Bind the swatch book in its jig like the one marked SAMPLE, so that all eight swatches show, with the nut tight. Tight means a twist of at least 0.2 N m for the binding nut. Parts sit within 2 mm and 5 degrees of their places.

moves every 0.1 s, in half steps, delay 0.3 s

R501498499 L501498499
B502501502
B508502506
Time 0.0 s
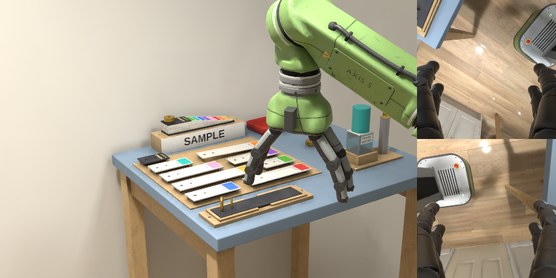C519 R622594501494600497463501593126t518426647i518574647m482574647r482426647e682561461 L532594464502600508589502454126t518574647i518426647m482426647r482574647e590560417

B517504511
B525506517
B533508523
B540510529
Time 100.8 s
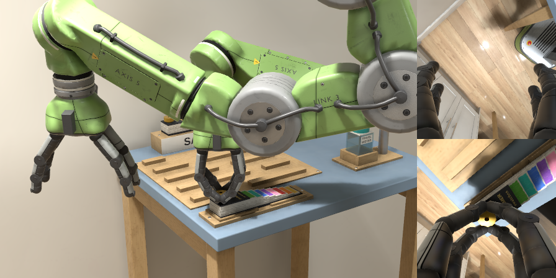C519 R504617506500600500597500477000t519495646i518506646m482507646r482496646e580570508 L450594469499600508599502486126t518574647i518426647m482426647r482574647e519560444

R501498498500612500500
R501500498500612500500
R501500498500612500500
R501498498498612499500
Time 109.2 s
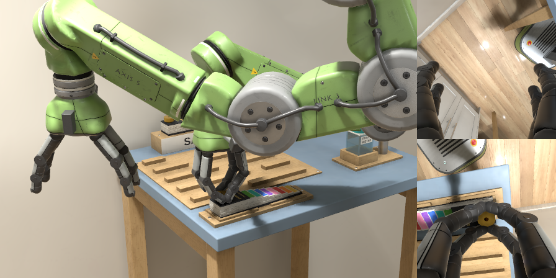C519 R504617506500600500403500475000t518494646i518505646m482506646r482496645e577581508 L450594470499600508599502486126t518574647i518426647m482426647r482574647e519560444

R503500500500566500500
R500498500500526500500
Re507480500
hold
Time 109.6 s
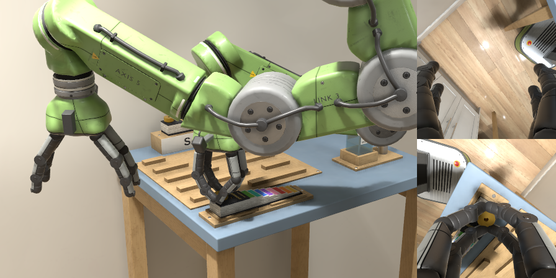C519 R504617506500600500415500552000t518494646i518505646m482506646r482495645e576583508 L450594470499600508599502486126t518574647i518426647m482426647r482574647e519560444

R503500500500494500500
R503500500500474500500t500506496i500491495m500489494r500509495
R503498500500450500500t500498499i500501499m500500498r500498499
R500498500500422500500t500493500i500509500m500510501r500489502
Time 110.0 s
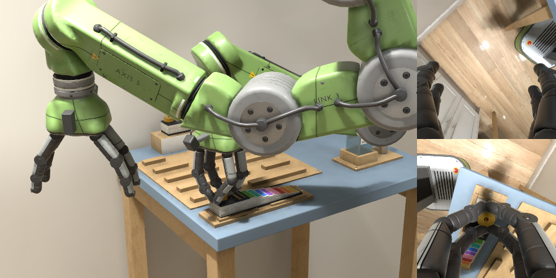C519 R504617506500600500421500562000t518494646i518505646m482506646r482495645e576583508 L450594469499600508599502486126t518574647i518426647m482426647r482574647e519560444

R503498500500400500500t500493501i500509501m500512502r500489502
R503498500499390502500t500493501i500508501m500510502r500490502
R503500500499388502500i500504501m500504501r500495501
R502500501500388500500t500499500r500499500
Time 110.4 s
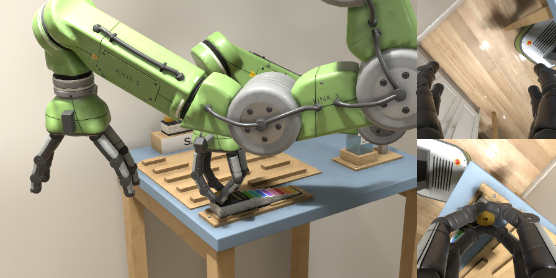C519 R504617506500600500405500533000t519491646i518507645m482506644r482493645e576582508 L449594470499600508599502486126t518574647i518426647m482426647r482574647e519560444

R504500501500388500500
R503498500500388500500
R503498500500388500500r500501500
R503500500500388500500
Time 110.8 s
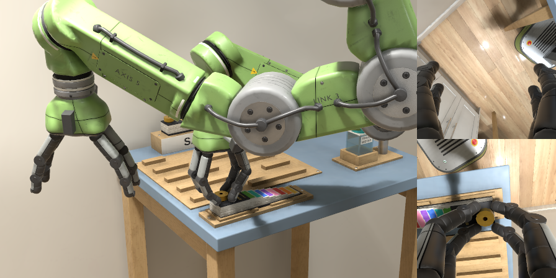C519 R504618506500600500411500454014t519485646i518515647m482515646r482484647e577580508 L450594469499600508599502486126t518574647i518426647m482426647r482574647e519560444

R503498500500388500500
R504498501500388500500
R503498500499388502500
R502500501499388502500
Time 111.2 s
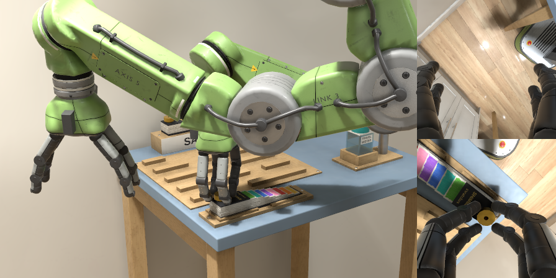C519 R504617506500600500473500404014t519485646i518515647m482515646r482485647e578577508 L450594469499600508599502486126t518574647i518426647m482426647r482574647e519560444

R502500501500390500500
R503498500500390500500
R503498500499388502500
R503498500499388502500
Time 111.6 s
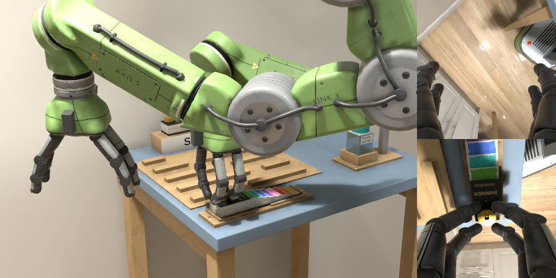C519 R504617506500600500552500415014t519485646i518515647m482515646r482485647e579574508 L450594469499600508599502486126t518574647i518426647m482426647r482574647e519560444

R503498502500388503500
R504498501500388500500
R503498500500388500500
R503500500499388502500
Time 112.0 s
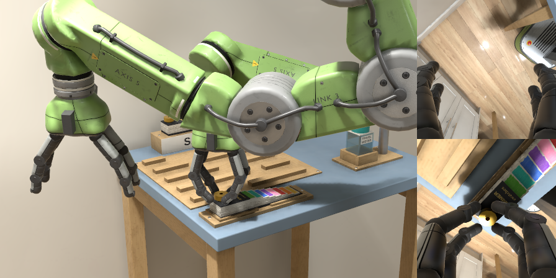C519 R504617506500600500598499479014t519485646i518515647m482515646r482485647e579570508 L450594469499600508599502486126t518574647i518426647m482426647r482574647e519560444

R502500501499388502500
R502498501499388502500
R503498500502390501500
R503498500500390500500
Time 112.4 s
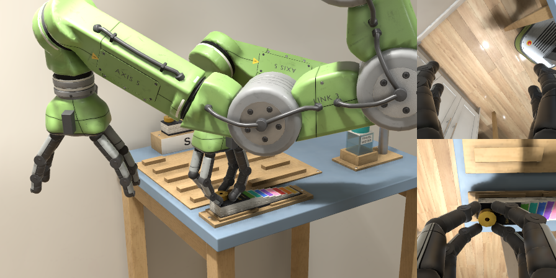C519 R504617506501600500587500549014t519485646i518515647m482515646r482485647e580567508 L450594470499600508599502486126t518574647i518426647m482426647r482574647e519560444

R503498500500388500500
R502498501499388502500
R503500500499394502500
R502500501500434500500
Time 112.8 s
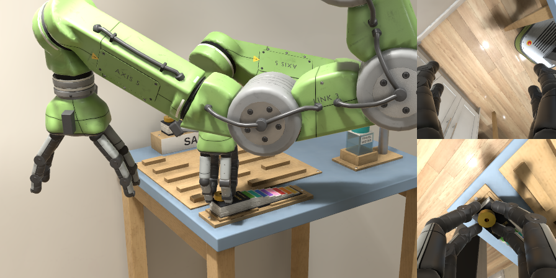C519 R504617506500600500524500597014t519485646i518515647m482515646r482485647e580564508 L450594470499600508599502486126t518574647i518426647m482426647r482574647e519560444

R504500501500476500500
hold
R503498500
Rt500502500i500497500m500497500r500503500
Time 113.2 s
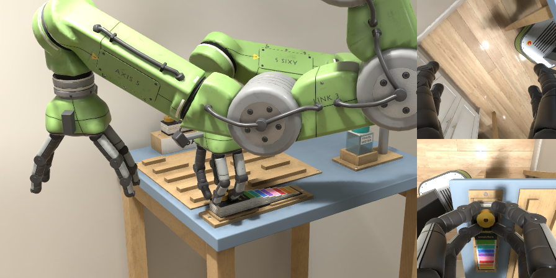C519 R504618506500600500450500587014t519485646i518515647m482515646r482485647e581561508 L450594469499600508599502486126t518574647i518426647m482426647r482574647e519560444

R503498500500504500500t500505500i500495500m500495500r500505500
R503500500500510500500i500495500r500505500
R502500501500524500500t500505500i500495500m500495500r500505500
R502498501500544500500t500505500i500495500m500495500r500505500
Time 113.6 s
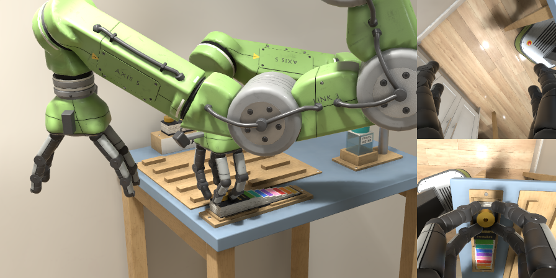C519 R504617506500600500447500585013t519486646i518514647m482514647r482486647e581561508 L450594469499600508599502486126t518574647i518426647m482426647r482574647e519560444

R503498500500572500500i500495500m500500499r500500499
R503498500500596500500t500501500i500498499m500498499r500502499
R500498500502608501500t500504498i500493497m500492497r500507497
R500498500500612500500t500509496i500487494m500486495r500514495
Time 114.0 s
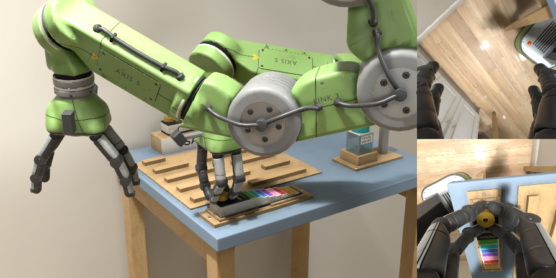C519 R504617506500600500463500593000t519492646i518508647m482509647r482491647e581561508 L450594470499600508599502486126t518574647i518426647m482426647r482574647e519560444

R502498501500612500500t500512494i500483491m500483492r500517492
R502498501500612500500i500484492
R500498500502612501500
R500498500502612501500
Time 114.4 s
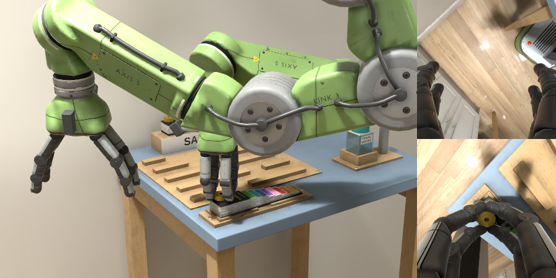C519 R504618506501600500536500593000t519493646i518506646m482507646r482494646e580565509 L450594470499600508599502486126t518574647i518426647m482426647r482574647e519560444

R500498500500612500500
R502498501500612500500
R502498501500612500500
R500498500500612500500
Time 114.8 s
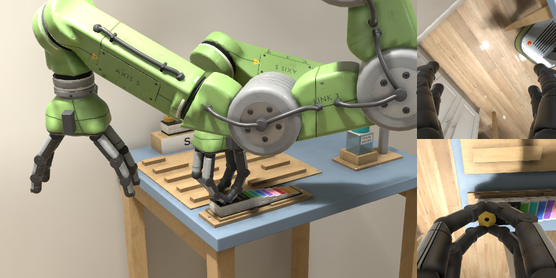C519 R504618506500600500593500538000t519494646i518505646m482507646r482496645e580569508 L450594470499600508599502486126t518574647i518426647m482426647r482574647e519560444

R501500498500612500500
R503500500500612500500r500514493
R503498500500612500500
R500498500501612498500m500484492
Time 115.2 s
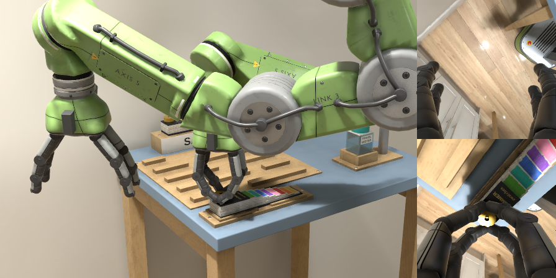C519 R504618506500600500591500458000t519494646i518505646m482507646r482496645e579572509 L450594470499600508599502486126t518574647i518426647m482426647r482574647e519560444

R501498498501612498500
R501498498500612500500
R501500498499612502500
R502500501500612500500
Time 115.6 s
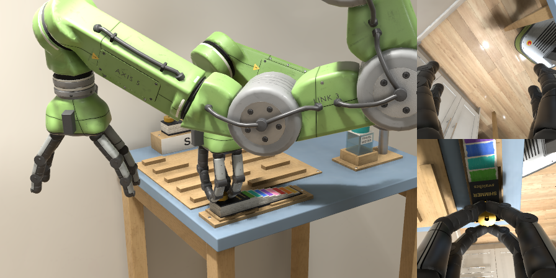C519 R504618506500600500531500405000t519494646i518505646m482507646r482496645e578576508 L450594470499600508599502486126t518574647i518426647m482426647r482574647e519560444

R502498501500612500500
R500498500500612500500
R500500500500612500500
R502498501500612500500
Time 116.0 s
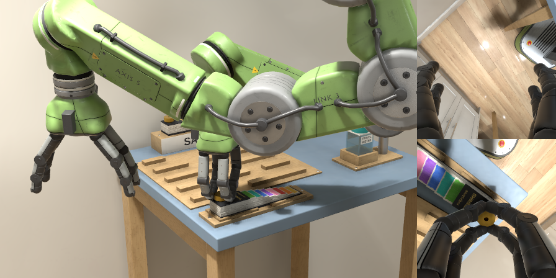C519 R504618506500600500452500412000t519494646i518505646m482507646r482496645e577579508 L450594470499600508599502486126t518574647i518426647m482426647r482574647e519560444

R502498501500612500500
R502500501500612500500
R503500500500612500500
R503498500500604500500
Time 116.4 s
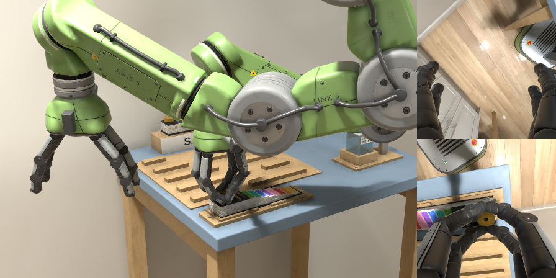C519 R504618506500600500403500475000t519494646i518505646m482506646r482495645e576581508 L450594469499600508599502486126t518574647i518426647m482426647r482574647e519560444

R503498500500566500500
R501498498500526500500
Rt499509496i500487494m500486494r500512494e510476500
Rt499508497i500489495m500488495r500510496e510478500
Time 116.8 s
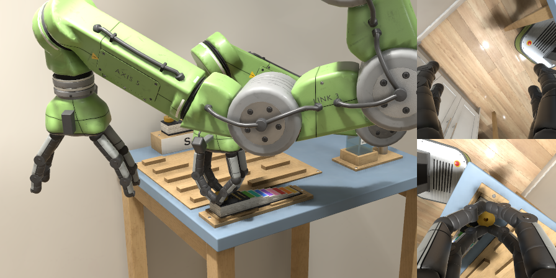C519 R504618506500600500415500552000t519494646i518505646m482506646r482495645e576583508 L450594470499600508599502486126t518574647i518426647m482426647r482574647e519560444

Rt499509496i500487494m500486494r500512494
hold
R503500500500494500500
R503500500500476500500t500505497i500493496m500491496r500507496
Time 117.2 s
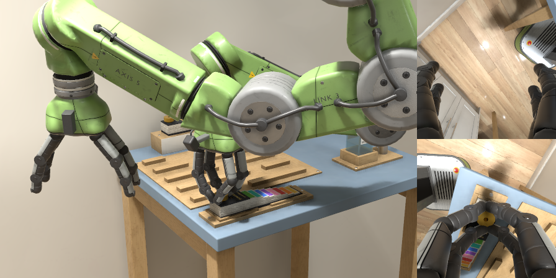C519 R504618506501600500421501562000t519494646i518505646m482506646r482495646e576583508 L450594470499600508599502486126t518574647i518426647m482426647r482574647e519560444

R503498500500452500500t500498499i500502499m500501499r500498499
R502498501499422502500t500493500i500509500m500507500r500492500
R503498500499400502500t500493501i500509501m500511502r500489502
R503500500500390500500t500494501m500510502r500491502
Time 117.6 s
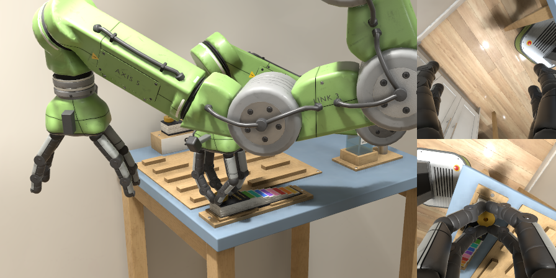C519 R504618506501600500415501552000t519493646i518505646m482506646r482494646e576583508 L450594469499600508599502486126t518574647i518426647m482426647r482574647e519560444

R503500500500388500500m500504501r500496501
R502498501499388502500m500501500
R502498501499388502500r500501500
R503500500500388500500
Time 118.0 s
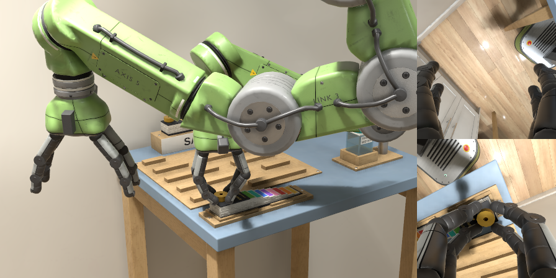C519 R504618506501600500402501483012t519486647i518514647m482515647r482485647e576581508 L450594469499600508599502486126t518574647i518426647m482426647r482574647e519560444

R503500500500388500500
R503498500500390500500
R503498500499388502500
R504500501499388502500
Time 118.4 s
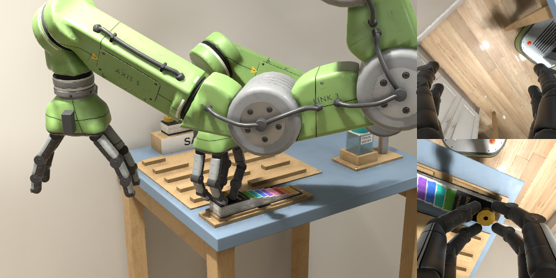C519 R504618506500600500437500422013t519485647i518514647m482515647r482485647e577578508 L450594470499600508599502486126t518574647i518426647m482426647r482574647e519560444

R503498502500388500500
R503498500502388501500
R503498500500390503500
R503500500499390502500
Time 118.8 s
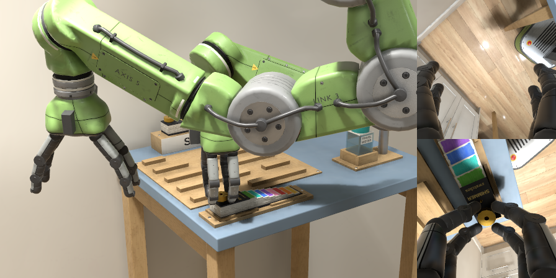C519 R504618506501600499524499403013t519485647i518514647m482515647r482485647e578576508 L450594469499600508599502486126t518574647i518426647m482426647r482574647e519560444

R502498501500388500500
R503498500500388500500
R502498501500388500500
R503500500499388502500
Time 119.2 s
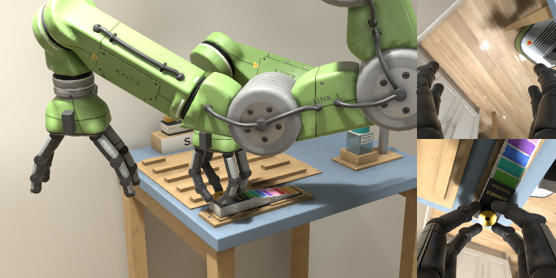C519 R504618506500600500581500442013t519485647i518514647m482515647r482485647e579572508 L450594469499600508599502486126t518574647i518426647m482426647r482574647e519560444

R502500501499388502500
R503498500499388502500
R503498500500388500500
R503498500500388500500
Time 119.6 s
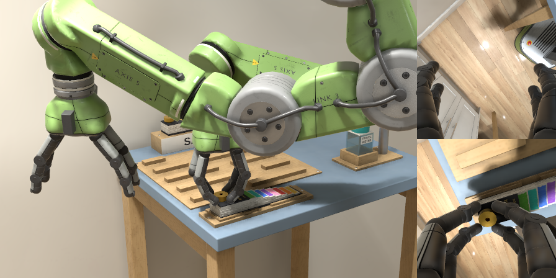C519 R504618506500600500595500530014t519485647i518515647m482515647r482485647e579569508 L449594470499600508599502486126t518574647i518426647m482426647r482574647e519560444

R504498501499388502500
R503498500499390502500
R502498501499390502500
R502500501500388500500
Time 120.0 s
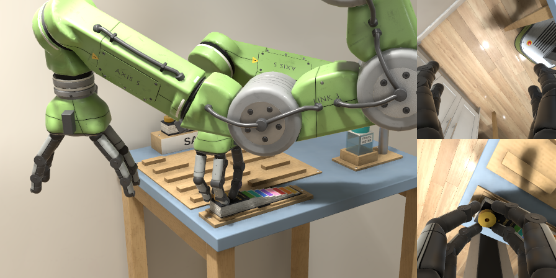C519 R504618506501600500543500590014t519485647i518515647m482515647r482485647e580565508 L450594469499600508599502486126t518574647i518426647m482426647r482574647e519560444

R503500500500394500500
R503498500499434502500
R503498500499476502500
hold
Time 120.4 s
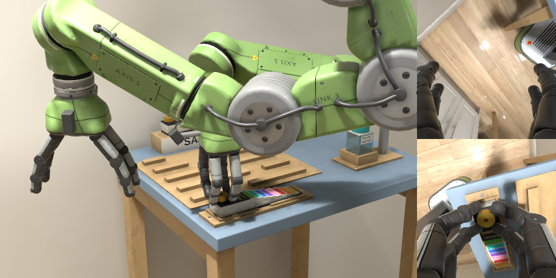C519 R504618506501600500464500593014t519485647i518515647m482515647r482485647e580562508 L450594470499600508599502486126t518574647i518426647m482426647r482574647e519560444

hold
R502498501500504500500t500505500i500494500m500494500r500505500
R502498501500510500500
R504500501500524500500t500505500i500494500m500494500r500506500
